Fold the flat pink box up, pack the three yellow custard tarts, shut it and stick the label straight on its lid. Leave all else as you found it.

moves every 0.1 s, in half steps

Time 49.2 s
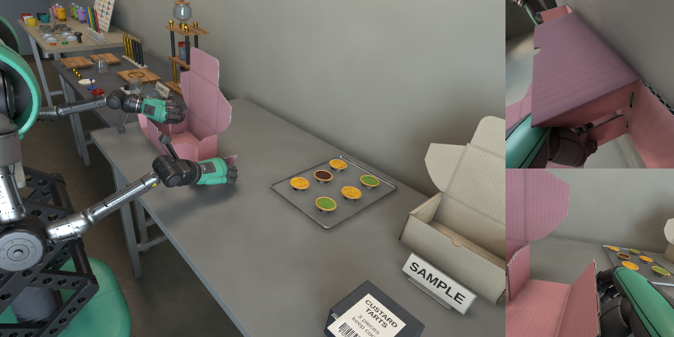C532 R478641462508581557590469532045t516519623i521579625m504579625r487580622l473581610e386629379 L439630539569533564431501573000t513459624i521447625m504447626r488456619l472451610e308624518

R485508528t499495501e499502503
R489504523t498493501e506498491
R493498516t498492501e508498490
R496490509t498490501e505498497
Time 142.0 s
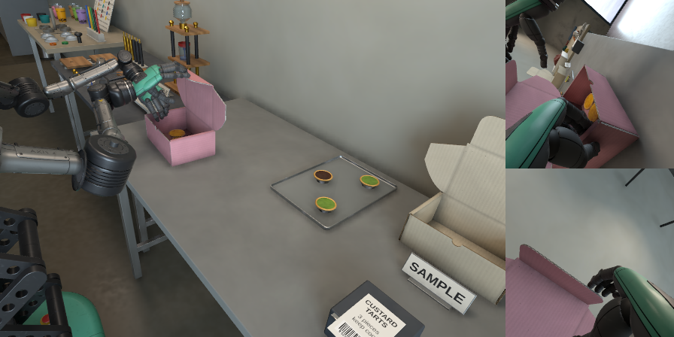C532 R445587501574547547540412525076t515501624i521592625m504593625r488593622l472594607e431589392 L420627534535594503443519580005t515463624i522445625m504443625r487440621l473444609e331602502

hold
hold
R499498487t500507500i500492500m500494500r500495500l500495502 Lt501488496i499506497m500504498r500501500l501501500
R499494472502500503500t500512500i500487500m500489500r500489500l500489502 L500498500t501500500i500501500m500501500r500501500l501500500
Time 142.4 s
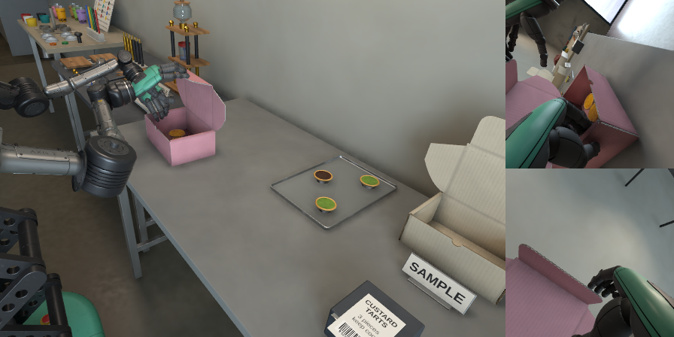C532 R445587500574547547540412525069t515504624i521588625m504589625r488590622l472591609e431589391 L420627534535594503443519580005t515464624i521444625m504443625r487440621l473444609e331602502

R507492454507502512500t500513500i500487500m500488500r500488500l500488501 L500496500t500501500i500499500m500499500r500499500l500499500
R517494443512502523500t500512500i500502500m500488500r500488500l500489500 L499492498t500501500i500499500m500498500r500498500l500498500
R532500441518504536500t500510500m500488500r500488500l500490500 L495482496t500501500i500498500m500498500r500497500l500497500
R545504447524506546500t500498500i500498500m500501500r500495500l500497500e515520448 L490468495498498501500t500502500i500497500m500497500r500497500l500496500
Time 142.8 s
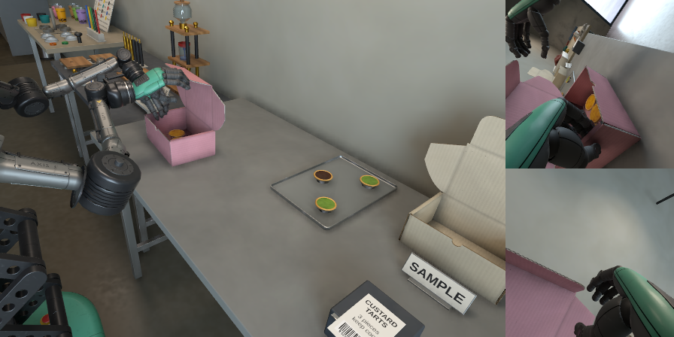C532 R449587489565556551557419516046t515519624i521586625m504574625r488574622l472576609e435593382 L419625533535594503443519580010t515466624i522442626m504440626r487438621l473442609e330602502

R552508451528506553500t500503500i500489500m500501500r500498500l500498500e512520450 L485450498496492500500t500508500i500491500m500492500r500492500l500493500
R556510454528506558500t499500500i500498500m500498500r500498500l500499500 L480438503490482499500t500510500i500488500m500490500r500489500l499488500
R562514460529504559500t500504500i500498500l500497500 L484444512481466500500r500493500l500488500
R569512467530502557500t500504500i500495500m500495500 L491458524475452501500i499495500r500498500
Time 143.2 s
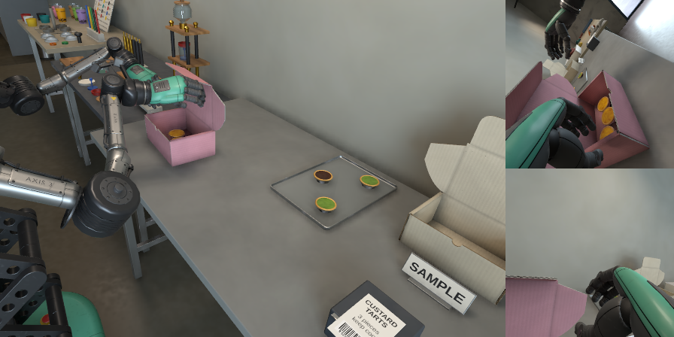C532 R460590481541567562585447500042t515519624i521579625m504573625r488571622l472574609e436598372 L416614535534594500431525568030t515476624i522430626m504430626r487428621l472429609e326601503

R581516479530498557500t500504500i500495500m500497500e504512457 L494470532471442502500
R591518491530496557500t500503500i500495500e507504465 L496474535468440501500
R596520500529494555500t500501500i500499500e507500477 L496476535468438501500
R589520504528494549500t501511498i500494499m500497499e504500488 L496476535468438501500
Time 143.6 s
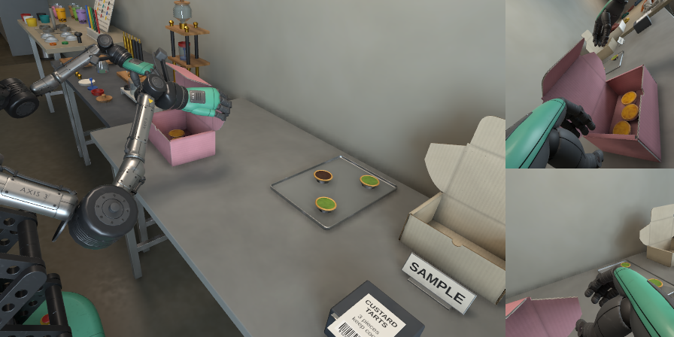C532 R477593480513564576599484496034t515523624i521573625m504570625r488571622l472573609e437599365 L415609542535594494410535526032t515477624i521430626m504430626r487429621l473427609e322603502

R570514504523494537500t500501500i500498500m501500500e503498493 L496476535469438500500
R546508502516496526500t500504499i500497500m500499500e503496498 L494474536469438500500
R522504501507498512500t499495501i500500501m500501501 L493474535468438501500
L496474535468440501500
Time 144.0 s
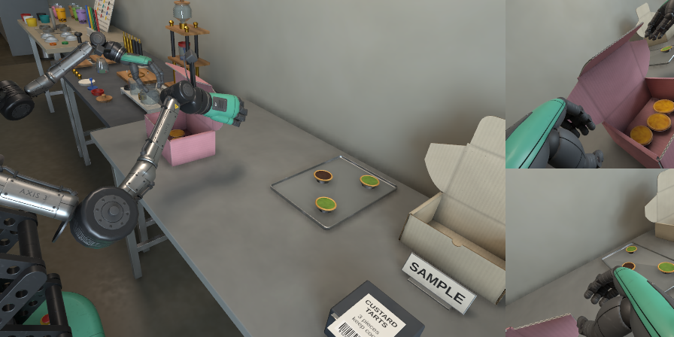C532 R485595481501557582600501498030t515526624i521571626m504570625r488571622l472573609e438599364 L414604549538592489409535478032t515477624i521430626m504430626r487429621l473427609e318605501

R500500500 L504476537464442499500
L510478539461446494500
R500500500 L518480541457450487500
L524482544454454482500
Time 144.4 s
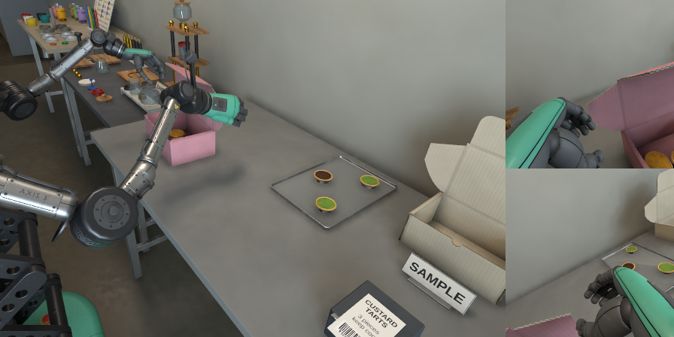C532 R485595481502557582600500498032t515523625i521571626m504570625r488571622l472573609e438599364 L416600555546586481423528443032t515477624i521430626m504430626r487429621l473427609e321605501

L531484542451456478500
L531484542450456476500
L530486541451458478500
L527486537455460481500
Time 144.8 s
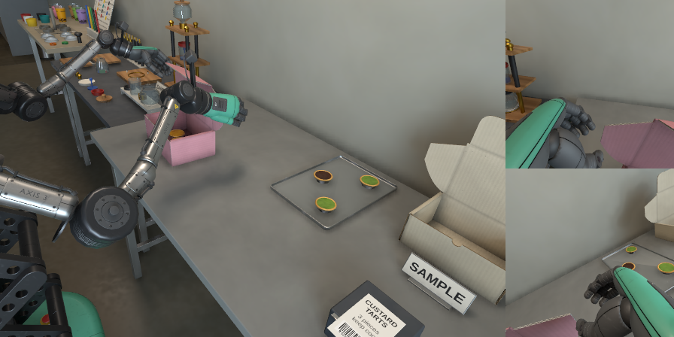C532 R485595481502557582600500498032t515523625i521571626m504570625r488571622l472573609e438599365 L423596564566569470448513415032t515477624i521430626m504430626r487429621l473427609e329605500

L522488529465468484500
L514492519477478489500
L506496510
L502498503497496499500
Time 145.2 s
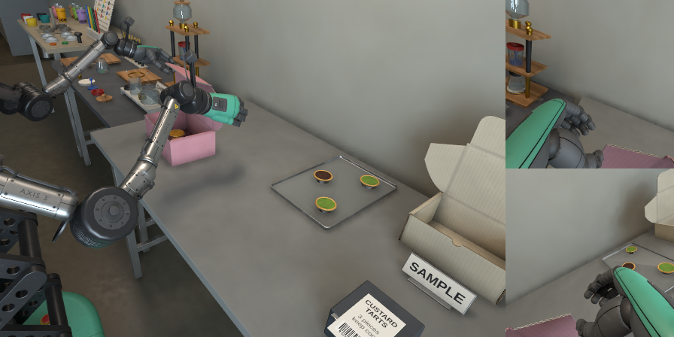C532 R485595481502557582600500498032t515523625i521571626m504570625r488571622l472573609e438599365 L427594568576557470463500407032t515477624i521430626m504430626r487429621l473427609e334604500

L500498500
hold
hold
R497502507 L504502495
R493506516 L508506490
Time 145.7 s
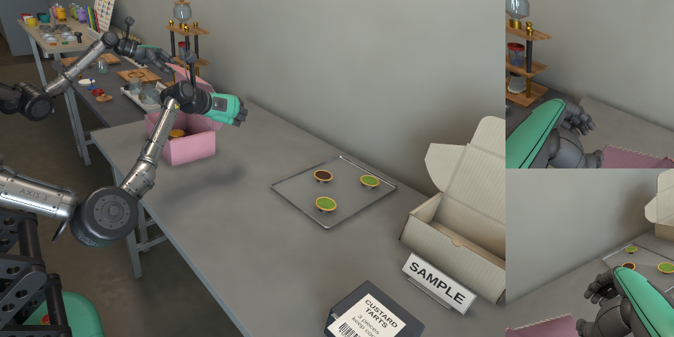C532 R484595481502557582600500498032t515523625i521571626m504570625r488571622l472573609e438599365 L427594568576558470464500407032t515477624i521430626m504430626r487429621l473427609e334604500

R486510530 L515510479
R481510538 L521510473
R477510540 L524508466
R479506534 L522506468
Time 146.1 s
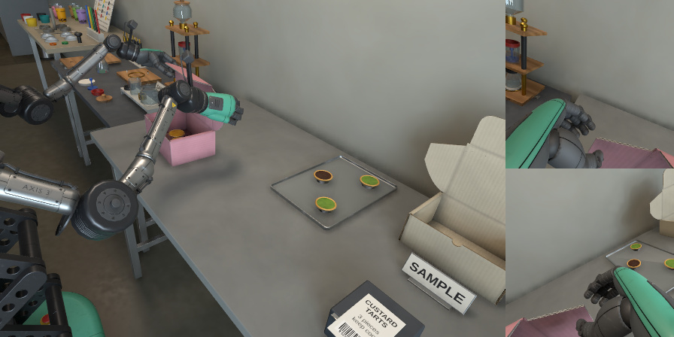C532 R482597487502557582600500498032t515523625i521571626m504570625r488571622l472573609e436599371 L431596564576558470464500407032t515477624i521430626m504430626r487429621l473427609e335607497

R482504525 L517506473
R489502516 L511502484
L505500492
hold
